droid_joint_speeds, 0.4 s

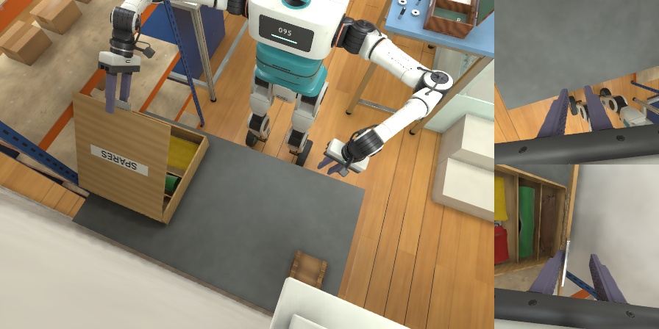R joints 116 56 -95 83 -97 68 -64, 661 -363 1218, 71 3 -71, 71 4 71, 48. L joints 105 63 -102 92 -70 85 27, 474 319 1013, -1 -26 -97, 0 -97 26, 30. Torso joints 394. Base. Camera 962 261 1983, -36 -19 -91, -44 90 -2

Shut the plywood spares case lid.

[-0.04, 0.33, -0.02, 0.51, -0.13, -0.03, 0.21, 0.63, 0.00, 0.00, 0.00, 0.00, 0.00, 0.00, 0.00, 0.77, 0.000, 0.000, 0.000, 0.000]
